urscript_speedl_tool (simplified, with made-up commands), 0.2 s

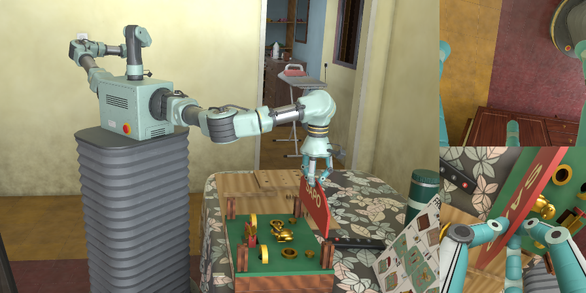R 294 465 1107, 1 100 -1, -100 1 -7, 1, tips 0 -13 146, 6 5 145, -5 4 146. L -464 399 2139, 0 100 0, 73 0 -68, 142, tips 0 82 147, 71 -41 147, -71 -41 147. Base. Camera 737, 0 30 95, 100 -1 0

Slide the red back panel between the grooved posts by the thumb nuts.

right: speedl(in_tool([-0.004, -0.001, 0.020, 0.06, -0.01, 0.00]), a=5)
right: rq_move(223)
right: set_thumb([0.000, 0.000, 0.000])
right: set_index([0.000, 0.000, 0.000])
right: set_middle([0.000, 0.000, 0.000])
left: speedl(in_tool([0.000, 0.000, 0.000, 0.00, 0.00, 0.00]), a=5)
left: rq_move(0)
left: set_thumb([0.000, 0.000, 0.000])
left: set_index([0.000, 0.000, 0.000])
left: set_middle([0.000, 0.000, 0.000])
set_base([0.000, 0.000, 0.00])
